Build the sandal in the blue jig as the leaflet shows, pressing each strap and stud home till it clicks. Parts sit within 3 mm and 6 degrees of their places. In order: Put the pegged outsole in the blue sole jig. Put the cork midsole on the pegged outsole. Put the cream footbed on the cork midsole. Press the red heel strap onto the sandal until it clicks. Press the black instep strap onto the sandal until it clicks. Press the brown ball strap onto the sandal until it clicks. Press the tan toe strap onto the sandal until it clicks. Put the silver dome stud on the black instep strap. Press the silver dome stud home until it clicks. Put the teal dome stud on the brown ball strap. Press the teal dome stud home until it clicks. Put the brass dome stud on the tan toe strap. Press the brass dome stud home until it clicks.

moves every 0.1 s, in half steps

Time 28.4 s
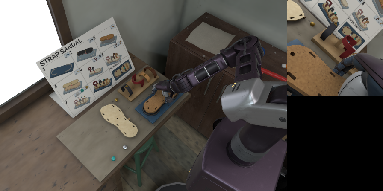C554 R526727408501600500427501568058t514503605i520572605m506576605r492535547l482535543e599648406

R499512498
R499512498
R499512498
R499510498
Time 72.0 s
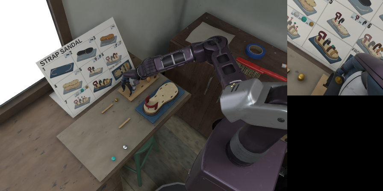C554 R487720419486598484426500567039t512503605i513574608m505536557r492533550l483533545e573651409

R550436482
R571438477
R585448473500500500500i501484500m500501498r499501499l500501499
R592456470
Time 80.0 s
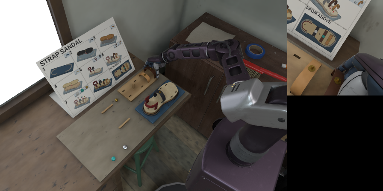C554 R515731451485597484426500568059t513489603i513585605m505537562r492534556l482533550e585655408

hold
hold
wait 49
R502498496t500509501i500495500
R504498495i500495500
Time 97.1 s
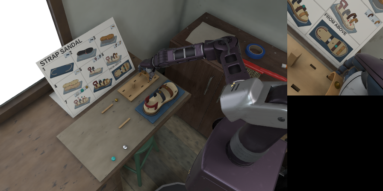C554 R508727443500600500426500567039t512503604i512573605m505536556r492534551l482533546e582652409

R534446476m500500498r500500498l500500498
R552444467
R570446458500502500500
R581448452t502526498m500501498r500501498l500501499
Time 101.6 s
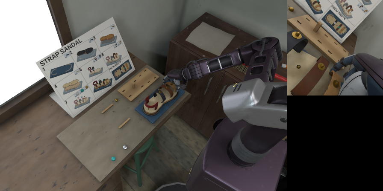C554 R540725424499600500427499568039t513504605i524573606m505537553r491536547l481535543e613644400

R497516495t503541490i493460488
R498518494t504541490
R498522494
R495502503500500500500t504537489i493489495
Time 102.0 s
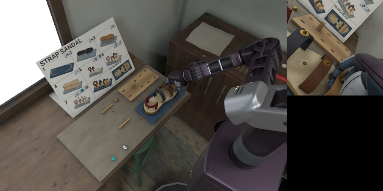C554 R541726422500600499426500568011t511514604i519537597m505538554r491536547l481535543e612644400

R491500508500500500500i496503503m500500499
Rt506540485i498492497
R491504513t507539485i500490494
Ri501488493
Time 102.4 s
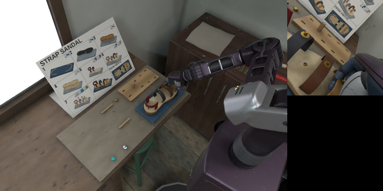C554 R540725422500600499426501567011t508514604i517536597m506539552r491536547l481535543e613644400

Ri501490494
R492506510t509542483
R492508510501500502500t510544481
R492512510
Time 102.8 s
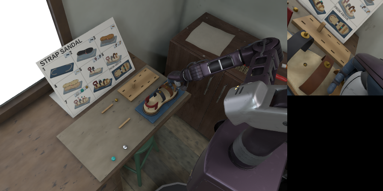C554 R540725422500600499426500567007t507514604i517530594m505539552r491536547l481535543e612644400

R492516510
R493518511
R493522511
R493524511
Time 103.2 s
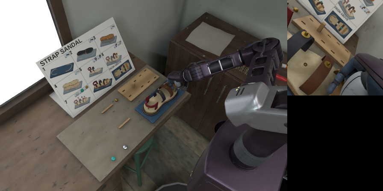C554 R540725422499600500426499567007t507514604i517529594m505539552r491536547l481535543e612644400

R493528511
R493530511
R495504508
R494504509
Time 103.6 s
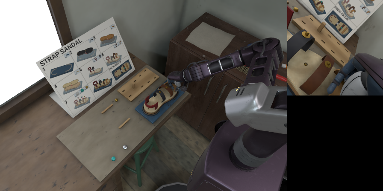C554 R540725422500600500426500567007t507515604i517530594m505539553r491536547l481535543e612644400

hold
hold
hold
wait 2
R491510513
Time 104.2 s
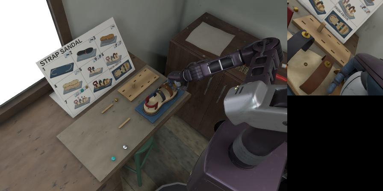C554 R540725422500600500426500567007t507515604i517530594m505539553r491536547l481535543e613644400

R491514513
R491516513
R491520513
R491522513
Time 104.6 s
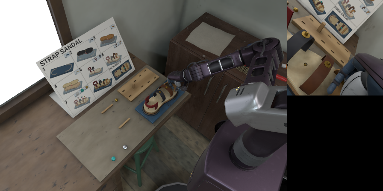C554 R540725422499600500426499567007t507515604i517529594m505539552r491536547l481535543e612644400

R493526511
R493528511
R493532511
R493534511
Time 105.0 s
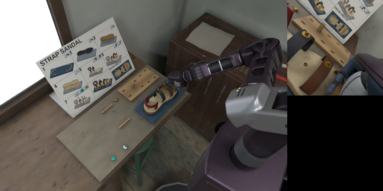C554 R540725422499600501426499567007t507514604i517529593m505539552r491536547l481535543e612644400

R495506508499500498500
R496504509497500499500
R493506511
hold
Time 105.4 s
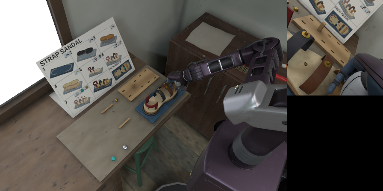C554 R540725422500600500426500567006t508515604i517530594m505539553r491536547l481535543e613644400

hold
R491508508
Rt508537486i500501500m500500501l501500500
R490508511t500497500i500501500
Rt497479499i500499500
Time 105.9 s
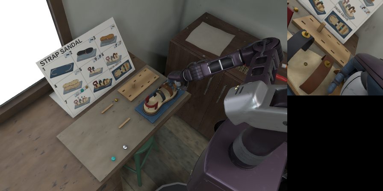C554 R540725422500600500426500567008t507514604i517530594m505539553r491536547l482536543e613644400

hold
Rt497480497i499503502
Rt499493499m499500500
Rt500501500m500500501
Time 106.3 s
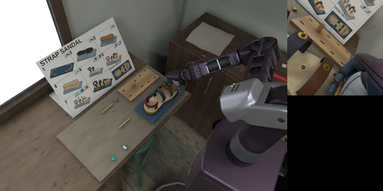C554 R539726423499600500426499567030t504491602i517529594m505539553r491536547l482536543e612644400

Rt500506501m500500501
Rt500505501m501500500
Ri501500500
Rt501502500
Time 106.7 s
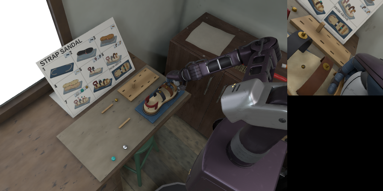C554 R539726423499600500426499567025t504497603i517530594m506539553r491536547l482536543e612644400

hold
hold
hold
R502496499
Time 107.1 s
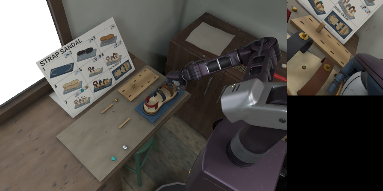C554 R539726423499600500426500567024t505498603i517530594m506539553r491536547l482536543e612644400

R502492496
R500488493
R497484492
R495478492
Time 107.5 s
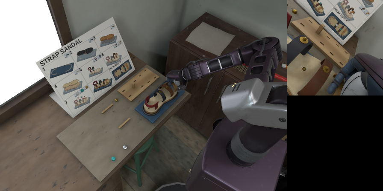C554 R539724422499600500426500567024t505498603i517530594m506539553r491536547l482536543e613643400

R495472492
R494468494
R497468495t500499500
R498478497t500498500
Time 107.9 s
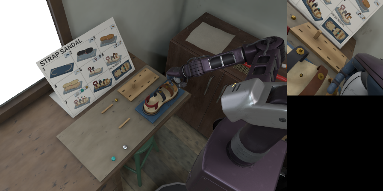C554 R538718421499600500426500567024t505498603i517530594m506539553r491536547l482536543e615642398

Rt500499500
Rt500501501
hold
hold
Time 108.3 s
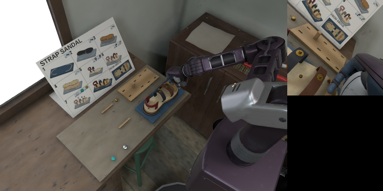C554 R538717421499600500426500567024t505498604i517530594m506539553r491536547l482536543e615642398

Ri499502502
Rt502498500i498515509m499499502r500500501
Rt504495500i496532513m499498504l500500501
Rt506492499i496548508m500499505r500498505l501498502
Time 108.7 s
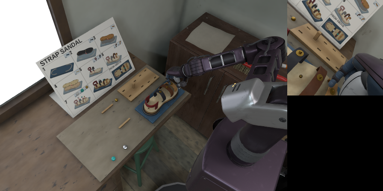C554 R538717421499600500426500567038t508495604i515553606m505538556r491536548l482535543e615642398

Rt506493499i497542500m500498507r500498507l501498505
Ri499527496m500499506r500499504l501498505
hold
Rr500500502
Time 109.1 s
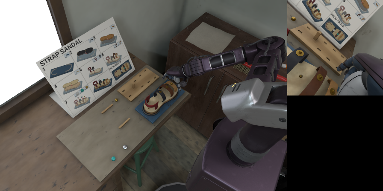C554 R538717421499600500426500567061t513489603i513589604m505537562r491534554l483533549e615642398

Rl500500502
R500500500t500508501i500490499
R501500502t500512497i500483491l500500501
R501500502t500512494i500484488
R499500503t500512487i501489489
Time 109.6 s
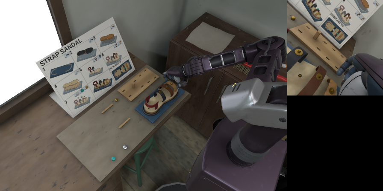C554 R538717422499600500426500567040t513501601i513571596m505537562r491534555l482533550e615642398

R499500503t500511489i501490495
R501502502t500511493i501490499
R502502503t501511497i501490500
R502502503t501511499i500495500
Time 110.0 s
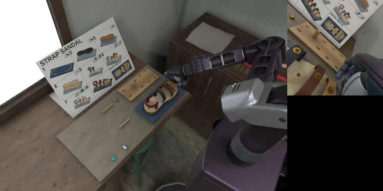C554 R539718423499600500426500567018t514517591i514558592m505537562r491534555l482533550e615642398

R500504504t500505500i500498499
R501504502t500506498i501492496m500500498r500500499l500500498
R501504502t500499500i500498500m500500499r500499500l501500500
R501504502t501501500i500500501m500500501l500500501
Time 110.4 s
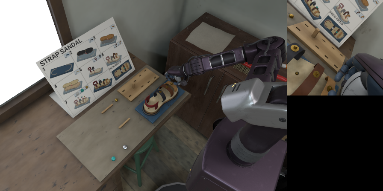C554 R539718424499600500426500567011t514522590i515554590m505536561r491534555l482533550e615642398

R501506502501500497500t500503499i500497500m500500501l500500501
R500506500t501512496i502489495m500500498r500500498l500500498
R499506498t500500501i500502500m500501500r500501500l501500500
R499506498t500497502i499506502m500500501l500500501
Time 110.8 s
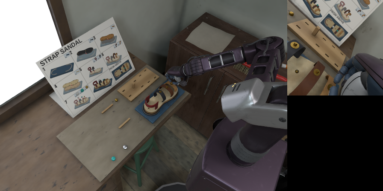C554 R540720424500600500426500567004t514527589i515551590m505537561r491534555l482533550e615642399

R499508498r500500501l500500501
R499508498
R499506498
hold
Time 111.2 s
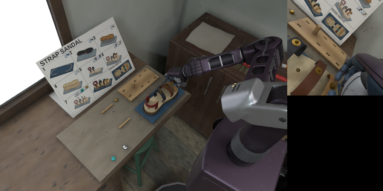C554 R540721424500600500426500567010t514523591i514556591m505536562r491534555l482533550e614643399

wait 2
R499500498
R500502500501500502500
R500506500
R500506500
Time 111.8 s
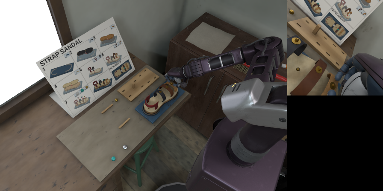C554 R540722424500600500426500567010t514523591i514556591m505536562r491534555l482533550e614643399

R499508498
R499508498
R501512497
R499514498
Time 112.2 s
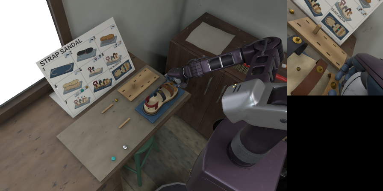C554 R540722424499600501426499567010t514524590i514556591m505536562r491534555l482533550e614643399

R499516498i500499501
R500518500t501499501
R500518500t501501500i500499500
Rt501504500i501497500m500500498r500500499l500500498
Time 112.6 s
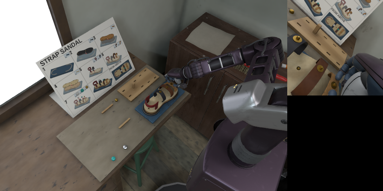C554 R540723424499600501426498567010t514524589i515557590m505536562r491534555l482533550e613643399

R499518498t501507499i501494499m500500497r500500497l501500498
Rt501511497i501490497l501500498
R497502499499500498500t502512497i502489497m500500497r500500498l501500498
Ri501491498r500500498
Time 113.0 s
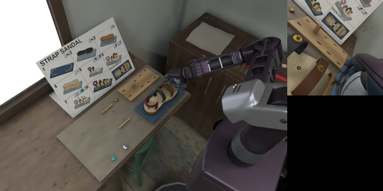C554 R540723424499600500426499567000t515532587i516550588m505536559r492534552l483533547e613643399

Rt501506499i501495499m500500497r500500498l500500498
Rt501506499i501495499r500500498l500500498
Ri501494498m500500497r500500498
Rt501507498i501492497r500500498l500501498
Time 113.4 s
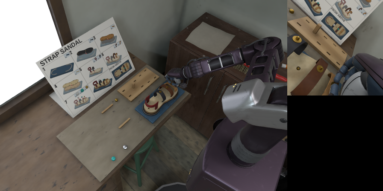C554 R540723424499600501426499567000t515533588i516550589m505537555r492533550l482533545e614643399

R499502498t501504498i501495498m500500499l500500499
Rt500501499i500499499m500500501r500500501l500500501
R499500498t500498500i500502500m500500502
Rt500496501i500504500
R499494498t499491501i499509501m500500502r500500501
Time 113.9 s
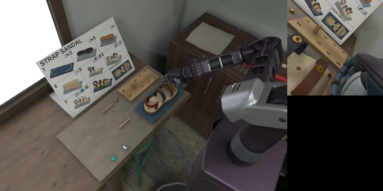C554 R540723424499600500426499567000t515531588i516551589m505536556r492533550l482533546e614643399

R499482498500498500500t499490502i499509502m500500503r500500502l500500501
R496468493500494500500t499490502m500500504l500500503
R488454481500486500500i499503501m500500504r500500502
R475450464500478500500r500500502l501500503
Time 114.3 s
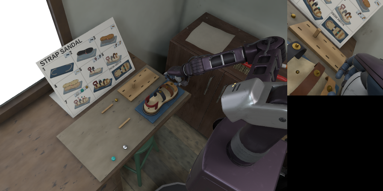C554 R539717423499600500423499564016t514520590i514560591m505536561r492533553l482533548e616641398

R458458441500470500500
R447472423499464498500m500500501r500500502
R436486410499460498500
R433496405500460500500
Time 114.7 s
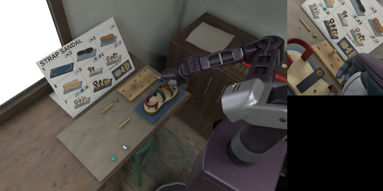C554 R531711412500600500412500548017t514519590i514561591m505536562r492533555l482533550e613642400

R431504402500460500500r500501501
R431510402500460500500
R433512401498458501500
R433512401498458501500e418528523
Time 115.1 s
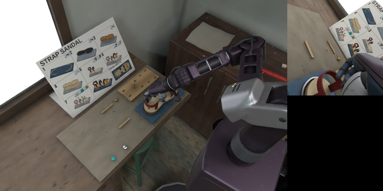C554 R516713390500600500402500518017t514519590i514561591m505536562r492534556l482533550e600648405

R434512402500460500500e410524521
R432512403500462500500e404530516
R434516402500464500500e401536508
R435522404500470500500e398540500
